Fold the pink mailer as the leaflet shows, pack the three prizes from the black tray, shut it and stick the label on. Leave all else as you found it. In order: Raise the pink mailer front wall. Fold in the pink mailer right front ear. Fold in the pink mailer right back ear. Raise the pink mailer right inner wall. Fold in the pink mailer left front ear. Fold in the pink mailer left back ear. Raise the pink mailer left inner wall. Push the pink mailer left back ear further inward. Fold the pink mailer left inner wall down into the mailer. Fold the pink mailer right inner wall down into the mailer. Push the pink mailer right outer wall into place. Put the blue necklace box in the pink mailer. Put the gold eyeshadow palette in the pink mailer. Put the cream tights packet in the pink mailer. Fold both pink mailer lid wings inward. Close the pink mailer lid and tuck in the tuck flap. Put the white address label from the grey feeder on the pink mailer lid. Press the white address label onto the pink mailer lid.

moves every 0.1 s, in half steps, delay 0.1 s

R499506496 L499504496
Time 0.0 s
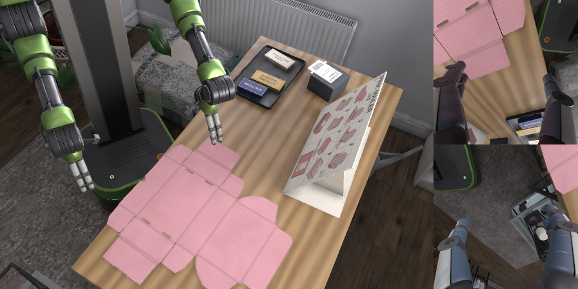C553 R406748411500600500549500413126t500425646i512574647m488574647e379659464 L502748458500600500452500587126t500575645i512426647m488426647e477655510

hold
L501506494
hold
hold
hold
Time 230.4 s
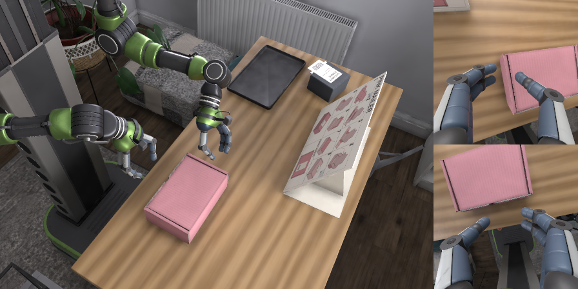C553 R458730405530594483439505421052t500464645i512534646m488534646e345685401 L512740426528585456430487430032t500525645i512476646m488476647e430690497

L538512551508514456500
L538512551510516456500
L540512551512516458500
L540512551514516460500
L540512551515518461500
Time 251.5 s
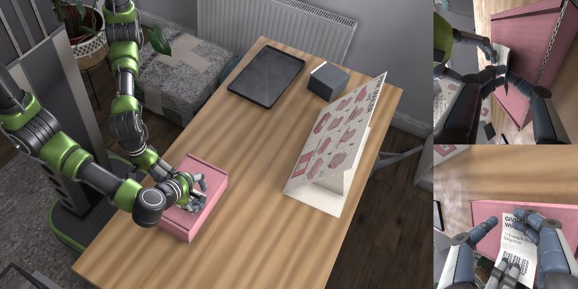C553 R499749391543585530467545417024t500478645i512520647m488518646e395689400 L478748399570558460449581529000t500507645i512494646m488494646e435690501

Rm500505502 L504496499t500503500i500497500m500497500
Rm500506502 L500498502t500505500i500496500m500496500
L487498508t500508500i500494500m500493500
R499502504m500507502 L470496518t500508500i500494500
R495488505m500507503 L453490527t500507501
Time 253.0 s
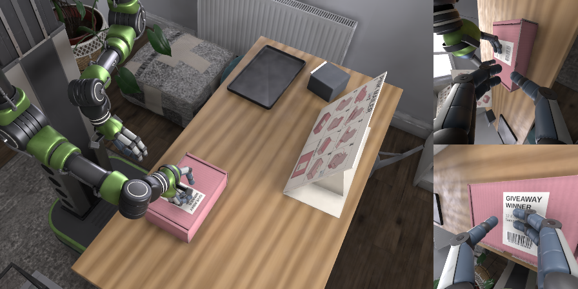C553 R489748396543585530467545417025t500478645i512520647m488520646e386690405 L453732413570559460449581529014t500516646i512485646m488485646e436690516

R446488532
R448514530
R466534519
R487532508
R496516503
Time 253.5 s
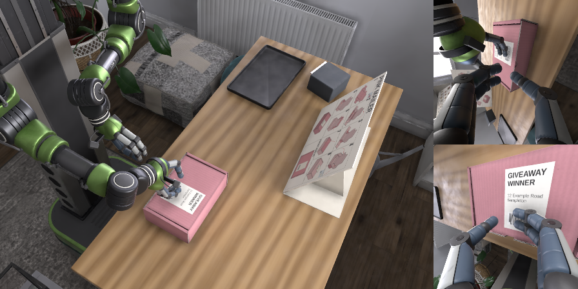C553 R481748401543585530467545417025t500478645i512520647m488521647e377690409 L453732413570558459449581529014t500516646i512485646m488485646e436690516

R498484502
R499454504
R497424505
R495406505
R494398503
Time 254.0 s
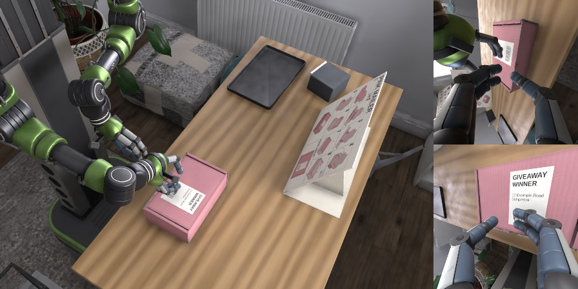C553 R481740401543585529467545417025t500478645i512520647m488520647e375690410 L453732413570558460449581529014t500516646i512485646m488485646e436690516

R496400503
R498430500
R500466502
hold
R500500502500500500500
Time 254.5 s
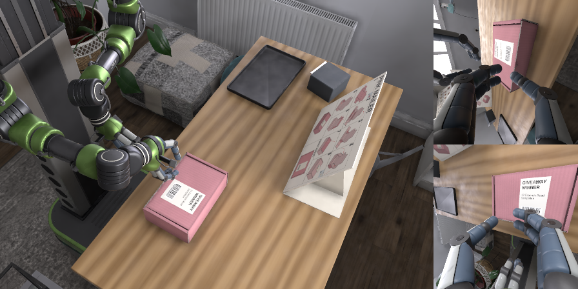C553 R480724402543585529467545417025t500478645i512520647m488520647e374690411 L453732413570558460449581529014t500516646i512485646m488485646e436690516

hold
hold
hold
L496502501
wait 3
R479496493t500496500i500504500m500504500 Lt500504500i500495501m500496501
R460490486t500488500i500513500m500512500 Lt500513500i500487501m500487501
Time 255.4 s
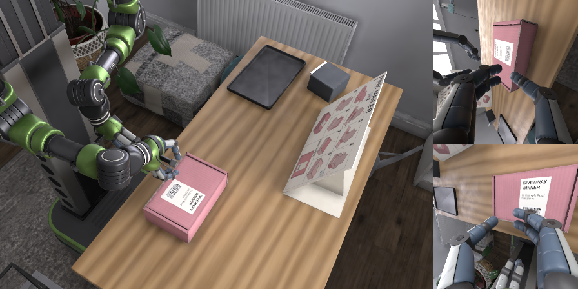C553 R480724401543585530467545417025t500478645i512520647m488521647e374690411 L453732413570558460449581529014t500516646i512485646m488485646e436690515

R447488481t500484500i500517500m500517500 Lt500517499i500482500m500483500
R443488482t500487500 Lt500514500i500486500m500486500
R443486482
R443486480 Lt500503500
R445488480
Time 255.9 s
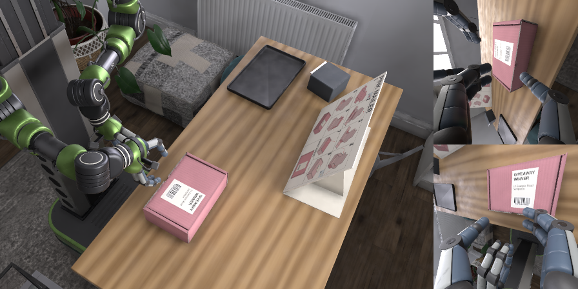C553 R468721397543585530467546417058t500462646i512537647m488537647e369689416 L452732413570558460449581529049t500534646i512468647m488468647e437690515

R445488480
R445488480
R441486480
R430484476
R424482475
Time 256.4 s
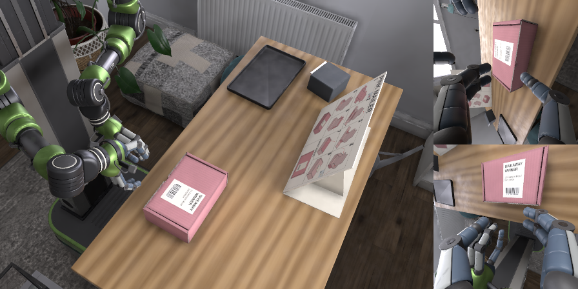C553 R456717392543585530467546417059t500462646i512538647m488538647e366688422 L453732413570558460449581529050t500534645i512467647m488468647e436690515

R443488480
hold
hold
hold
hold
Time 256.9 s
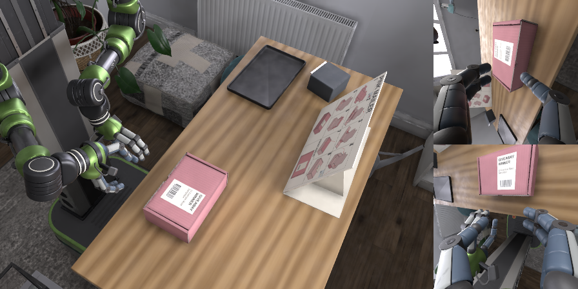C553 R447715389543585529467545417059t500462646i512538647m488538647e366687427 L452732413570558460449581529050t500534645i512467647m488468647e436690515

hold
hold
hold
hold
hold
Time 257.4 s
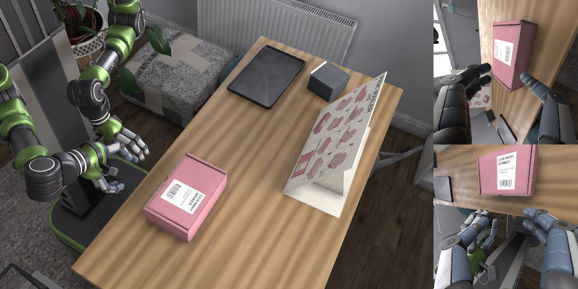C553 R447715389543585529467545417059t500462646i512538647m488538647e366687427 L452732413570558460449581529050t500534645i512467647m488468647e436690515

hold
hold
hold
hold
hold
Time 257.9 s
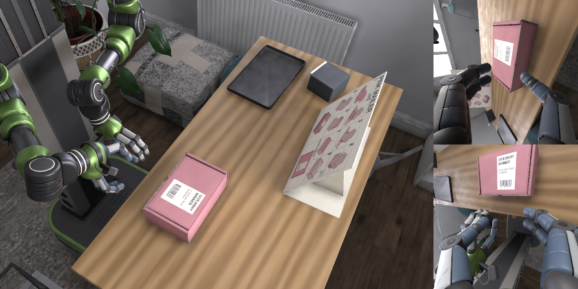C553 R447715389543585529467545417059t500462646i512538647m488538647e366687427 L452732413570558460449581529050t500534645i512467647m488468647e436690515

done
